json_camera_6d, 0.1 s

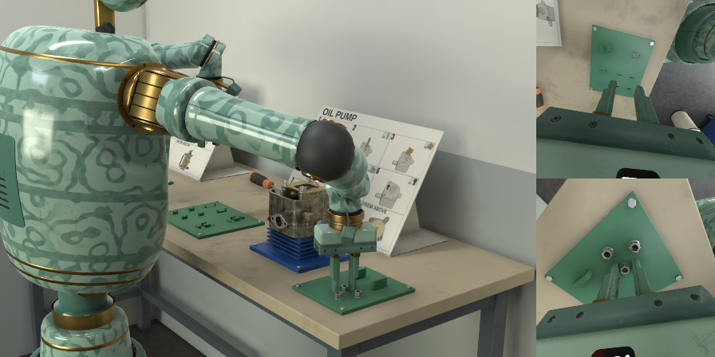R 146 206 1499, 0 96 26, -98 5 -18, 22. L -142 -89 1853, -1 96 27, -81 14 -56, 30. Base. Camera 606, 1 -97 -26
{"right": {"position": [0.146, 0.206, 1.499], "rotation": [0.192, 0.259, -0.947, -0.981, 0.052, -0.185], "gripper": 0.022}, "left": {"position": [-0.142, -0.089, 1.853], "rotation": [0.582, 0.223, -0.782, -0.813, 0.144, -0.564], "gripper": 0.030}, "base": [0.000, 0.000, 0.000]}

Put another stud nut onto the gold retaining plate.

{"right": {"position": [0.146, 0.206, 1.499], "rotation": [0.192, 0.260, -0.946, -0.981, 0.052, -0.185], "gripper": 0.000}, "left": {"position": [-0.142, -0.089, 1.853], "rotation": [0.582, 0.221, -0.782, -0.813, 0.145, -0.564], "gripper": 0.030}, "base": [0.000, 0.000, 0.000]}
